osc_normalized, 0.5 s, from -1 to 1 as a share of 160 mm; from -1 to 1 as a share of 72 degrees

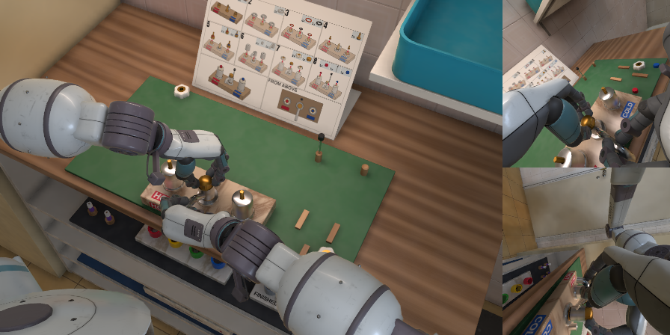R 514 257 110, 45 62 -64, -68 70 20, 5, tips 25 54 150, 29 84 157, 6 73 154. L 583 300 110, 2 0 -100, -99 16 -2, 19, tips 16 -39 152, 35 -77 154, 9 -79 154. Base. Camera 236 -276 1043, 38 46 -80, 76 -65 -1

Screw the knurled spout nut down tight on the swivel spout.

[0.019, -0.019, 0.002, 0.001, 0.004, 0.038, 1.00, 0.000, 0.004, -0.006, 0.000, 0.000, 0.000, 0.000, 0.000, 0.000, -0.001, -0.005, 0.001, 0.002, 0.003, 0.181, 0.96, 0.010, -0.005, -0.005, 0.000, 0.000, 0.000, 0.000, 0.000, 0.000, 0.000, 0.000, 0.000]
